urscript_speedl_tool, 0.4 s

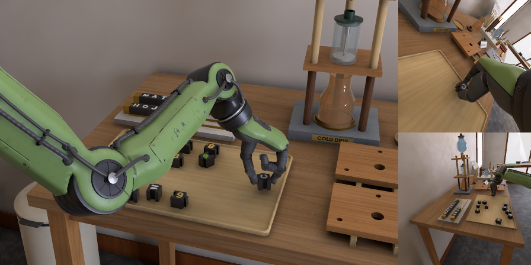R 123 559 822, 0 100 -10, 100 0 7, 10, tips 15 29 124, 15 65 125, 6 43 71, -10 40 64. Base. Camera 596, 0 49 87, 100 0 0

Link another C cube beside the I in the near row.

speedl(in_tool([0.100, -0.057, -0.021, -0.05, 0.00, -0.46]), a=5)
rq_move(255)
set_thumb([0.000, 0.000, 0.000])
set_index([0.000, 0.000, 0.000])
set_middle([0.000, 0.000, -0.006])
set_ring([0.000, 0.003, -0.003])
set_base([0.000, 0.000, 0.000])
